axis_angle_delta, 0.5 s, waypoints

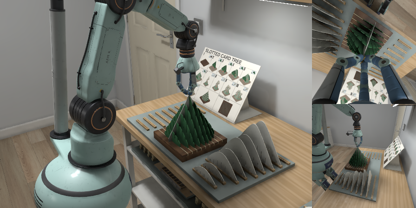R 400 60 254, -1 -5 -100, 0 100 -5, 0, tips 0 -9 147, 5 4 146, -6 5 146. Base. Camera -313 -957 797, 43 79 -43, 86 -50 -5

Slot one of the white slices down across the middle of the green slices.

position: 0.0 0.0 -0.2; rotation: 0.99 -0.02 -0.11 0.2; gripper: 1.4; thumb: 0.0 -0.7 0.0; index: 0.7 0.4 0.0; middle: -0.6 0.3 0.1
base: 0.0 0.0 0.0
